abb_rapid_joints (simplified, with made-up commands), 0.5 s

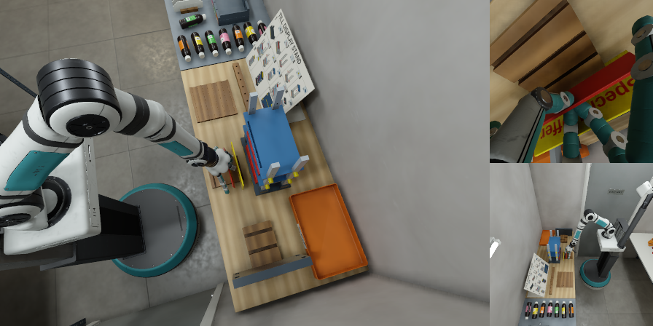R joints -9 49 118 19 -10 -10, 575 65 71, 38 0 -92, 92 0 38, 1, tips 0 -8 145, 98 -32 141, 6 7 146, -6 6 146, -100 -32 140. Torso joints 838. Base. Camera 536 -227 1026, 11 29 -95, 96 -27 3
MoveAbsJ [-8.6,48.7,118.0,18.6,-9.6,-10.1], v10, fine, tool0;
g_MoveTo 1.1;
Set_thumb [0.0,-8.5,145.3];
Set_index [97.9,-31.7,140.8];
Set_middle [5.6,6.5,145.6];
Set_ring [-5.6,6.4,145.7];
Set_little [-100.0,-32.3,140.0];
Set_torso [838.0];
Set_base [0.0,0.0,0.0];

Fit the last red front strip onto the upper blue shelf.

MoveAbsJ [-8.4,46.8,118.8,18.7,-8.2,-10.4], v30, fine, tool0;
g_MoveTo 14.0;
Set_thumb [0.0,16.3,126.2];
Set_index [93.4,-30.3,143.8];
Set_middle [-8.8,-12.4,128.7];
Set_ring [8.4,-11.7,129.2];
Set_little [-100.1,-32.5,139.9];
Set_base [0.0,0.1,0.0];
